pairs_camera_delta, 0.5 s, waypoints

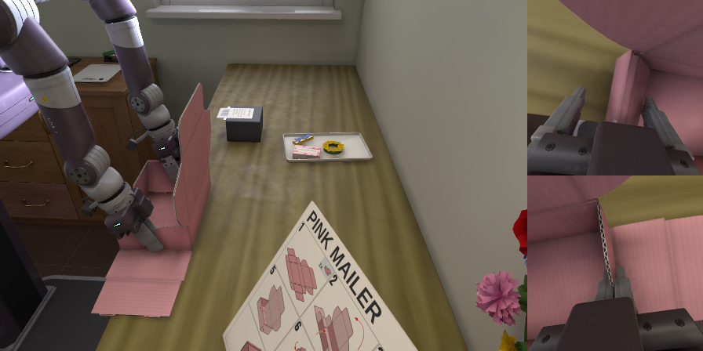R -234 148 813, 43 75 50, -4 57 -82, 6. L -208 1 1001, 34 83 44, -5 48 -88, 85. Base. Camera 1383, -1 -82 -57

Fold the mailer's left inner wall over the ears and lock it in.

R: position x=+0 y=+7 z=+4 rotation rx=+0.0 ry=-0.1 rz=-0.4 grip=-6 | L: position x=+22 y=+1 z=+0 rotation rx=+5.6 ry=+2.1 rz=-5.6 grip=-1 | base forward=+0 left=+0 turn_left=+0.0
